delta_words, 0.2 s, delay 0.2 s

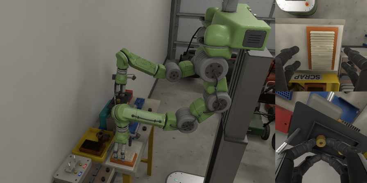R -114 695 1125, -15 99 -3, 20 0 -98, 15, tips 18 -15 147, 18 16 146, -18 5 144, -18 -6 144. L -72 846 801, 0 100 0, -28 0 -96, 95, tips 19 56 147, 18 -55 147, -18 -55 147, -18 55 147. Base. Camera 1771, 0 51 86, 100 0 0

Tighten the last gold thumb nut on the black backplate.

R right 6 up 8 near 10 ccw 43 open 7t500496500i500504500m500504500r500496500 L right 0t500500500i500500500m500500500r500500500 B500500500
